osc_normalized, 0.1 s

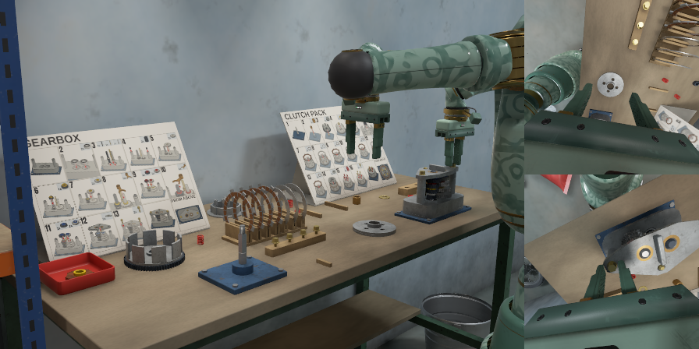R 369 -137 139, -1 0 -100, 18 98 0, 24. L 377 267 217, 1 0 -100, 100 -2 1, 67. Base. Camera -477 1364 466, 72 -65 -22, -67 -74 0

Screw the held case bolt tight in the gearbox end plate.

[0.002, 0.000, 0.043, 0.000, 0.000, 0.000, 0.57, 0.000, 0.000, 0.000, 0.000, 0.000, 0.000, -0.22, 0.000, 0.000, 0.000]
